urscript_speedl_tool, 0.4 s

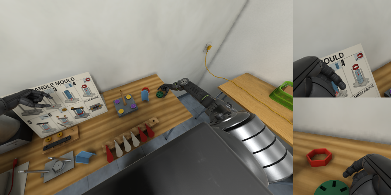R 120 625 509, -57 76 -31, -48 0 88, 50, tips 13 -4 104, 12 82 105, 5 36 62, -8 34 56, -18 33 50. L -438 361 243, 53 82 21, 26 7 -96, 16, tips 13 -19 105, 13 -60 106, 5 -36 62, -9 -33 56, -18 -33 50. Base. Head -27 54. Camera 654, 0 81 59, 100 0 0

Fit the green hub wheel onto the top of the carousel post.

speedl(in_tool([0.002, 0.002, 0.013, 0.00, 0.00, 0.00]), a=5) # right
rq_move(138) # right
set_thumb([0.000, 0.016, 0.000]) # right
set_index([0.000, -0.019, 0.000]) # right
set_middle([0.000, 0.000, 0.000]) # right
set_ring([0.000, 0.000, 0.000]) # right
set_little([0.000, 0.000, 0.000]) # right
speedl(in_tool([0.000, 0.000, 0.000, 0.00, 0.00, 0.00]), a=5) # left
rq_move(204) # left
set_thumb([0.000, 0.000, 0.000]) # left
set_index([0.000, 0.000, 0.000]) # left
set_middle([0.000, 0.000, 0.000]) # left
set_ring([0.000, 0.000, 0.000]) # left
set_little([0.000, 0.000, 0.000]) # left
set_base([0.000, 0.000, 0.000])
set_head([0.00, 0.00])
